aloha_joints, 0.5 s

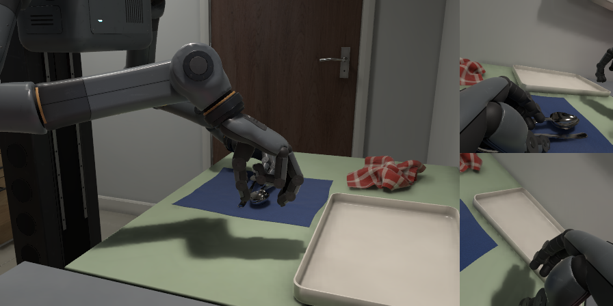R joints 3 38 -26 118 20 -66 26, 524 -208 90, 0 -1 -100, 97 24 0, 42, tips 17 17 124, 26 76 125, 6 76 125, -13 41 67. L joints -24 19 -30 115 44 -19 16, 422 35 30, 18 -79 -58, -98 -6 -21, 19, tips 17 -30 124, 25 -65 125, 6 -65 124, -13 -41 64. Torso joints 726. Base. Camera 715 -835 333, -36 90 -26, 93 37 0
[-0.415, 0.334, -0.515, 2.000, 0.760, -0.326, 0.274, 0.20, 0.017, -0.030, 0.124, 0.025, -0.065, 0.125, 0.006, -0.065, 0.124, -0.013, -0.041, 0.064, 0.049, 0.667, -0.446, 2.053, 0.352, -1.147, 0.446, 0.44, 0.017, 0.017, 0.124, 0.026, 0.076, 0.125, 0.006, 0.076, 0.125, -0.013, 0.041, 0.067, 0.726, 0.000, 0.000, 0.000]

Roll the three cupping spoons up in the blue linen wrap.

[-0.379, 0.230, -0.436, 2.117, 0.450, -0.658, 0.390, 0.20, 0.017, -0.030, 0.124, 0.025, -0.065, 0.124, 0.006, -0.065, 0.124, -0.013, -0.040, 0.067, 0.173, 0.460, -0.622, 1.919, 0.114, -1.221, 0.617, 0.44, 0.017, 0.017, 0.124, 0.026, 0.076, 0.125, 0.006, 0.076, 0.125, -0.013, 0.041, 0.067, 0.726, 0.000, 0.000, 0.000]
